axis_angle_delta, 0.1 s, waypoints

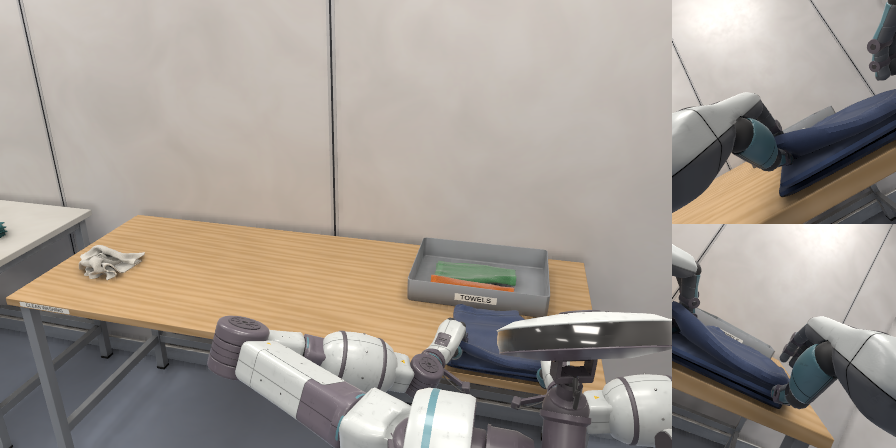R 691 -15 873, 76 4 -65, 65 -2 76, 47, tips 22 25 153, 30 92 154, 6 92 154. L 742 202 864, 75 -18 -64, -63 9 -77, 0, tips 20 -42 155, 30 -63 155, 6 -62 154. Base. Camera -630 129 1799, 88 27 -40, 28 -96 -2

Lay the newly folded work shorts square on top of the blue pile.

right position: -0.5 0.0 0.0; rotation: -0.29 0.16 0.94 0.4; gripper: 4.7; thumb: 0.0 -0.1 0.0; index: 0.0 0.0 0.0; middle: 0.0 0.0 0.0
left position: 0.0 0.0 0.0; rotation: -0.14 0.94 0.32 0.7; gripper: 0.1; thumb: 0.3 -2.8 -0.9; index: -0.1 1.3 -0.6; middle: 0.0 0.6 -0.3
base: 0.0 0.0 0.0
